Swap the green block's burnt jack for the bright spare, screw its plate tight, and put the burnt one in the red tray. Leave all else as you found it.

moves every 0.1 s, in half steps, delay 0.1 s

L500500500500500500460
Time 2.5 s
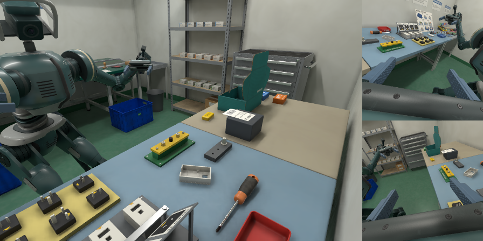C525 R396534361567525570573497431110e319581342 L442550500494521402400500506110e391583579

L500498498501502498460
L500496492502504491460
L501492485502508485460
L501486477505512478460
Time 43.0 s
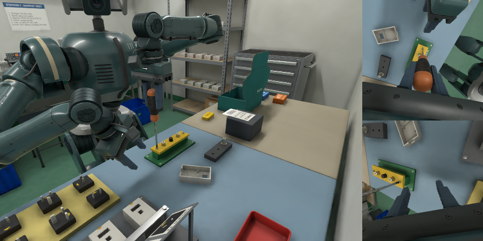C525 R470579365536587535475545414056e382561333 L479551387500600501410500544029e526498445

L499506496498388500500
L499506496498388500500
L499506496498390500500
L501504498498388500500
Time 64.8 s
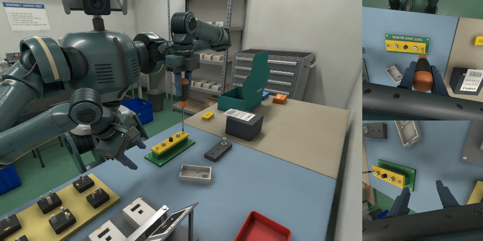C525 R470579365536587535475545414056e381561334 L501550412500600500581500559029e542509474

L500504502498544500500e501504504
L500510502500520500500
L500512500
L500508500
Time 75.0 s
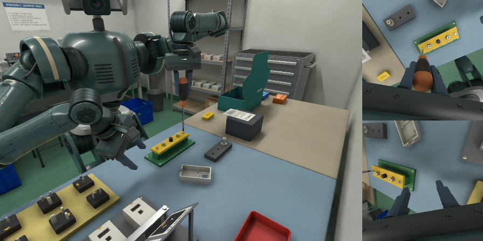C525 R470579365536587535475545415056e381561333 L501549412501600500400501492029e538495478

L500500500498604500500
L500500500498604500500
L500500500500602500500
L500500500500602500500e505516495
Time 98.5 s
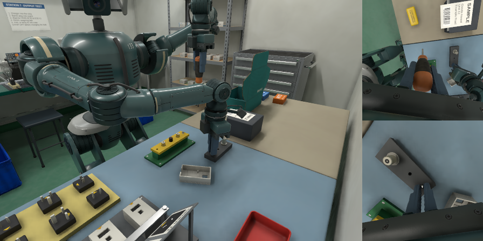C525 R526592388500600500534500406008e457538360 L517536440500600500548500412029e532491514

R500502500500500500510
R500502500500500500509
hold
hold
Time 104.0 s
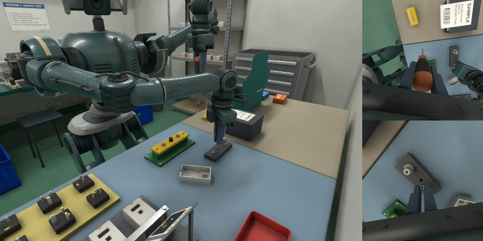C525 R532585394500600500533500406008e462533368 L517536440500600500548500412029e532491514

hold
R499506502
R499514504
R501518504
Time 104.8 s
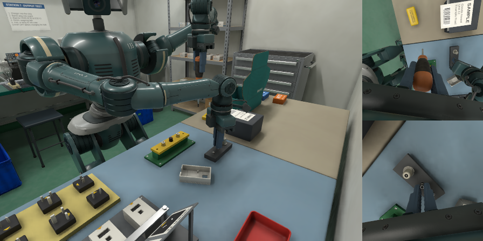C525 R532590395500600500533500406008e461535369 L517536440500600500548500412029e532491514

hold
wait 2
R500502500
R500504500
R500506500
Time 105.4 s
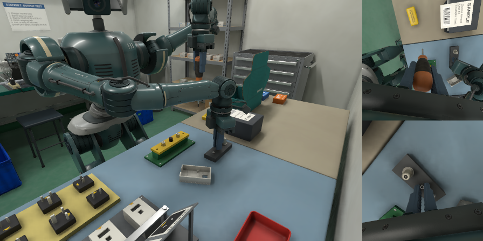C525 R532591395500600500533500406008e461536369 L517536440500600500548500412029e532491514

R500504500500500500510
R500502500500500500509
hold
hold
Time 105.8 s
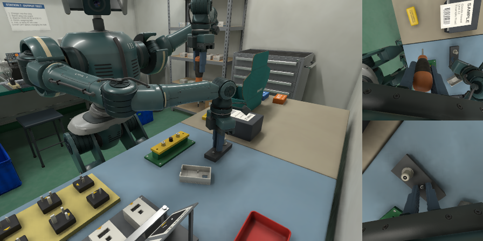C525 R532592395500600500533500406017e461537369 L517536440500600500548500412029e532491514

R500498500
R500492500
R500482500
R500466500
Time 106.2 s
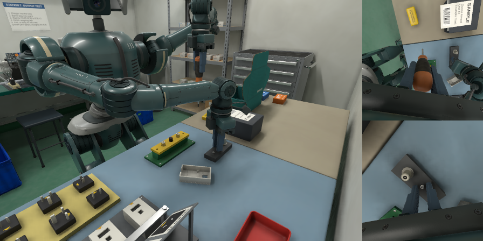C525 R532591395500600500533500406017e461536369 L517536440500600500548500412029e532491514

R500454500500500500539
R492450500502496500500
R480454501503492497500
R457468502505484495500
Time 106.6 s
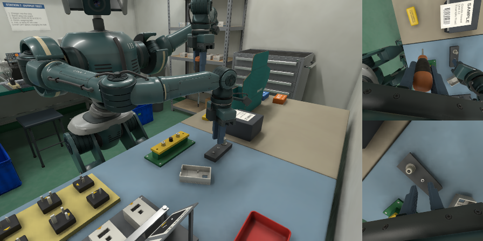C525 R531583395500600500534500406028e461532367 L517536441500600500548500412029e532491514

R435482506506478492500
R421490507508472490500e447522427
R413494507508470490500
R409496508508468490500
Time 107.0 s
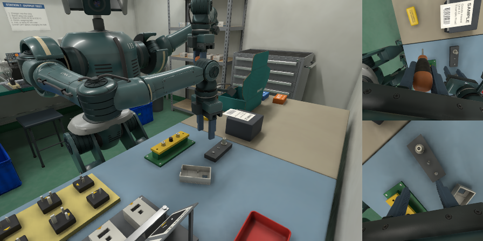C525 R519577396506600505548501412056e452533353 L517536440500600500548500412029e532491514

R407496508510466489500
R410494510510468491500
R416496508508470492500
R440498507507478494500
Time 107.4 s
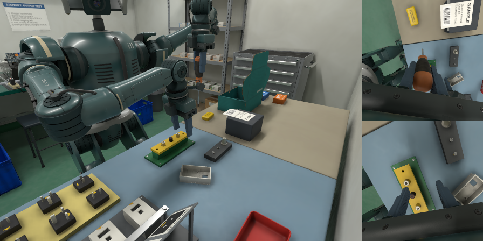C525 R499576398513598513568500426056e438537340 L517536440500600500548500412029e532491514

R462498505503486497500
R483500504502494500500
hold
hold
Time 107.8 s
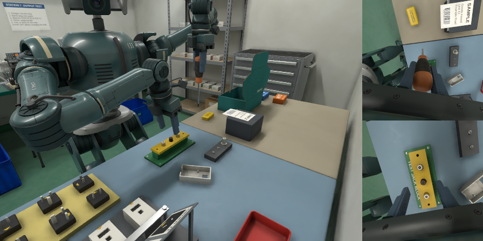C525 R490576399515597517576500435056e432539336 L517536441500600500548500412029e532491514

hold
R502506500
R504514499
R504522499
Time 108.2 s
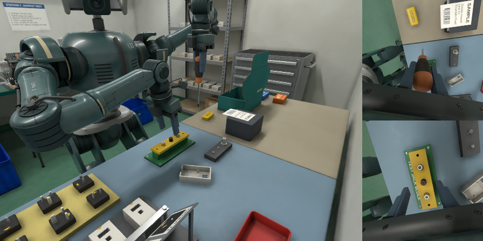C525 R490577399514597517576500435056e432539336 L517536441500600500548500412029e532491514

R504528499
R504532501
R502532501
R500528502
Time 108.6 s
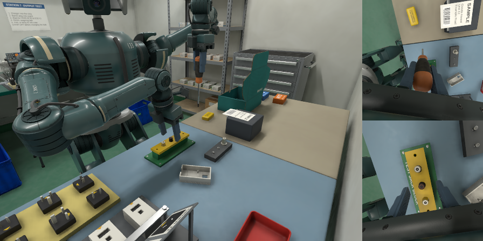C525 R491583399514597517576500435056e431542336 L517536440500600500548500412029e532491514

R500524502
R502516501
R502510501
hold
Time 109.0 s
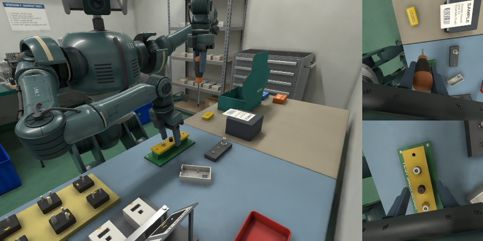C525 R491587399514597517576500435056e431545337 L517536440500600500548500412029e532491514

R500502500
R500500500500500500460
R498502500500500500460
R500502500500500500460
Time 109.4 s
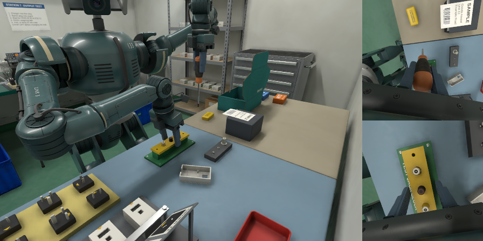C525 R491588399514597517576500435049e431545337 L517536440500600500548500412029e532491514

R500500500500500500460
R502500500500500500490
R502500500500500500490
R500500498500500500490
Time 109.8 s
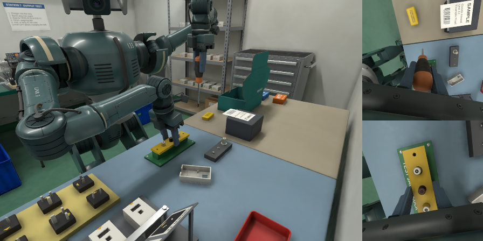C525 R491588400514597517576500435042e431545337 L517536440500600500548500412029e532491514

hold
hold
R502500500
hold
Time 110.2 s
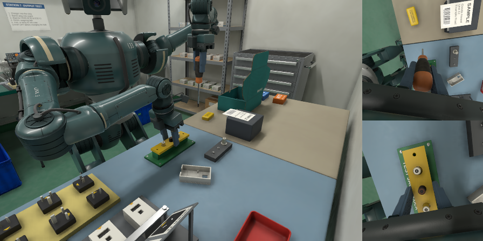C525 R491588399514597517576501435042e431545337 L517536441500600500548500412029e532491514

hold
hold
R502496500
R502492500
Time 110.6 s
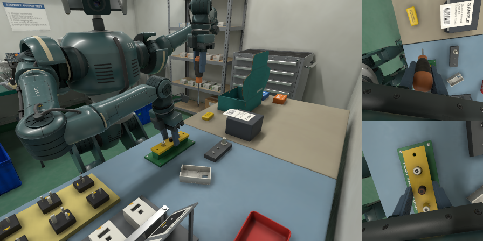C525 R491588400514597517576501435042e431545337 L517536441500600500548500412029e532491514

R501484498
R500476498
R502468500
R508468498
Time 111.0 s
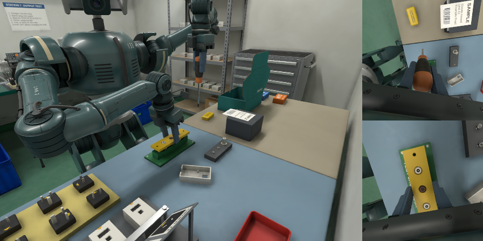C525 R491585399514597517576500435042e431543337 L517536440500600500548500412029e532491514

R525476492
R543484483
R564492476
R577500471500500498500
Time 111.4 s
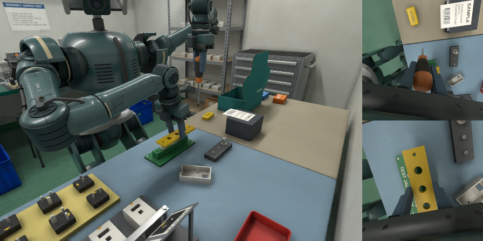C525 R496579397514598517576501435042e434540338 L517536440500600500548500412029e532491514

R583504469
R583504469
R585502469
R585502469
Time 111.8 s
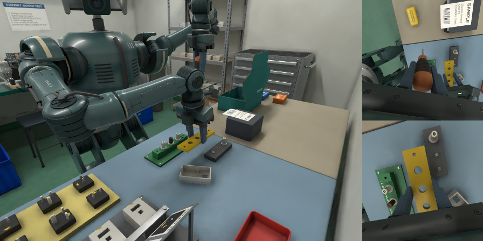C525 R516580390514597517576501435042e442538343 L517536440500600500548500412029e532491514

R585502467
R583504467
R583504469
R580508472
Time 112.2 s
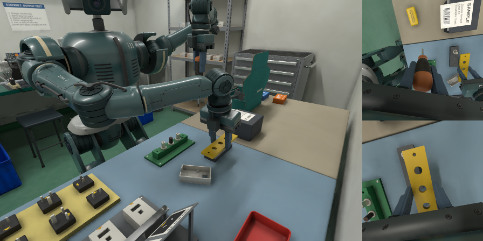C525 R534580383514597518576501435042e452535353 L517536440500600500548500412029e532491514

R561522479
R537538485
R517552492498500499500
R505556497
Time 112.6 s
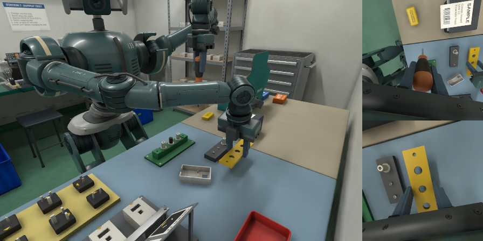C525 R545586379514597518576501435042e462533368 L517536441500600500548500412029e532491514

R500548500
R500532500
R500520500
R500510500
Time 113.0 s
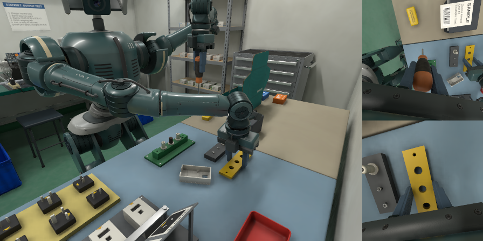C525 R545595379515597517576500435042e462537371 L517536440500600500548500412029e532491514

hold
R500502502500500500515
hold
R500502500
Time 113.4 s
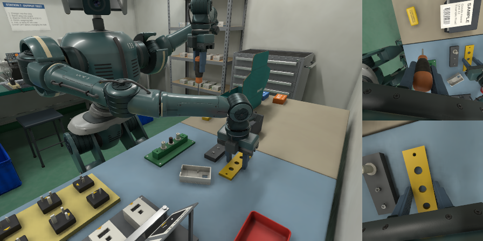C525 R545596379515597517576500435049e462538372 L517536440500600500548500412029e532491514

hold
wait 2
R500496498
R500486498
R500466502
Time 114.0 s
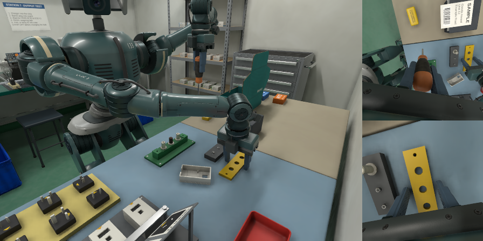C525 R545596379515597517576500435057e462538371 L517536441500600500548500412029e532491514

R500450502500500500474
R500444500
R498444500
R489452505502504500500
